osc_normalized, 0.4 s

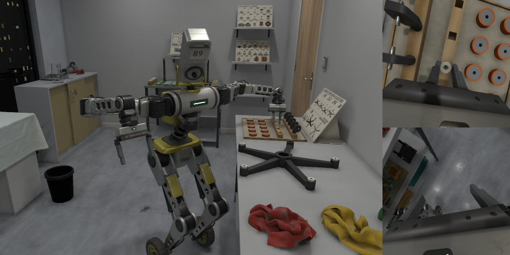R 317 -470 183, 38 0 -93, 0 -100 0, 110. L 103 688 54, 30 -30 -91, -72 -70 0, 27. Base. Camera 1245 -947 634, -75 59 -31, 62 79 0

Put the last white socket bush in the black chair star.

[0.000, 0.000, 0.000, 0.000, 0.000, 0.000, -1.00, -0.002, -0.001, 0.040, 0.000, 0.000, 0.000, 1.00, 0.000, 0.000, 0.000]
